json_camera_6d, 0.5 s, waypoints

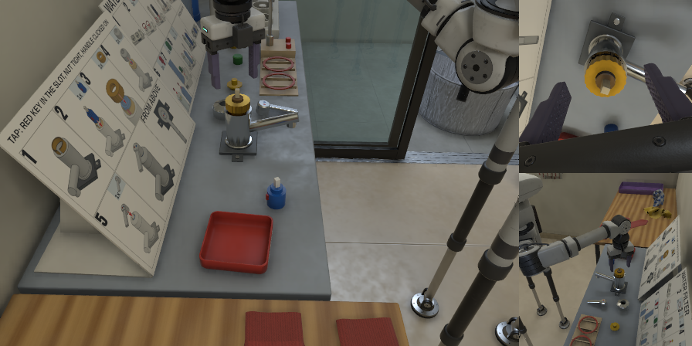R -49 -192 855, -1 76 65, 85 -34 40, 74. Camera 575, 1 -75 -66
{"arm": {"position": [-0.049, -0.192, 0.855], "rotation": [-0.528, -0.558, 0.640, 0.849, -0.339, 0.405], "gripper": 0.074}}

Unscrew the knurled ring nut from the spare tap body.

{"arm": {"position": [-0.044, -0.155, 0.865], "rotation": [0.212, -0.638, 0.740, 0.977, 0.144, -0.156], "gripper": 0.074}}
